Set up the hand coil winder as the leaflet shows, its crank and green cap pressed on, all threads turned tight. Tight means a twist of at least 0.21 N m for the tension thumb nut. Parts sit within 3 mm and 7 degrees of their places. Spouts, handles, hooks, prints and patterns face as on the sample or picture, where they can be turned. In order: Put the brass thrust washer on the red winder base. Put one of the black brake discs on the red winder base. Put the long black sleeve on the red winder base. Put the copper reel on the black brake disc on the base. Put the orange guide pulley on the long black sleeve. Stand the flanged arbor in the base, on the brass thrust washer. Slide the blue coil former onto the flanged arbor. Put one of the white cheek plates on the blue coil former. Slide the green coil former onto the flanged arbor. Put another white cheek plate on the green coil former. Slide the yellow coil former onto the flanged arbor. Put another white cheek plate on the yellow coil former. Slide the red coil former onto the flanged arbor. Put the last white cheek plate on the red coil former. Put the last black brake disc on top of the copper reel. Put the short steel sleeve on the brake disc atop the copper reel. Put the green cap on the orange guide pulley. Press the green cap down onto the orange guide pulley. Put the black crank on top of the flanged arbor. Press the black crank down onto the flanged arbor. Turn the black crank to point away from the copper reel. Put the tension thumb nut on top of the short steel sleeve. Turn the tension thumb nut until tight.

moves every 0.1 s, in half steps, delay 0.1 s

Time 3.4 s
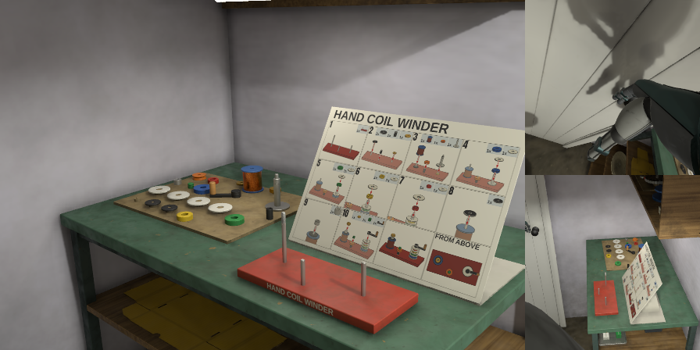C516 R327584486499600500446500584096t515488623i521606624m504606625e394517391

hold
R507496493
R516492482
R534484466500502500500
R549478450
R565474443500504500500
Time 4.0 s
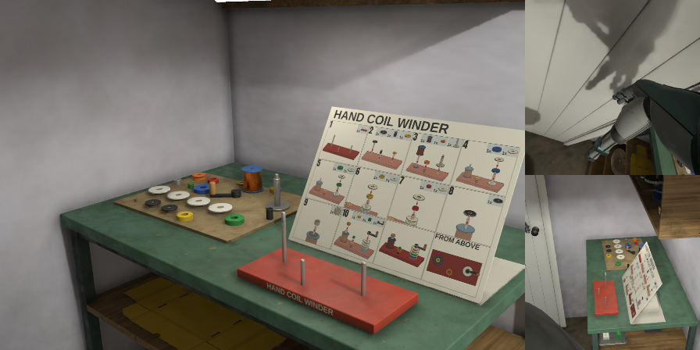C516 R332582481499600500447500585096t515488623i521606624m504606625e398517386

R579478445499508499500
R584486458499514499500
R563496479499512499500
R529500494
hold
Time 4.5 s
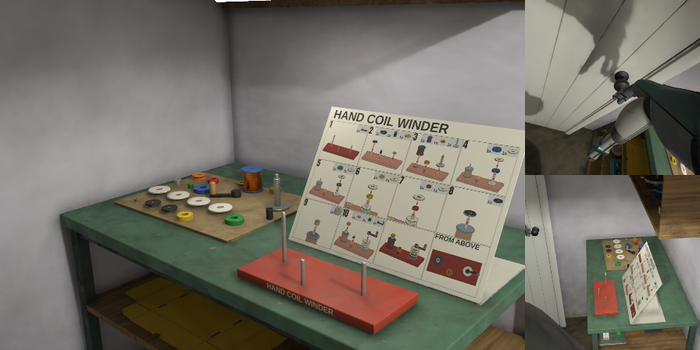C516 R350578470500600500454500589096t515488623i521606624m504606625e408518368

hold
hold
R503500503
R513502515500504500500
R527506530500510500500
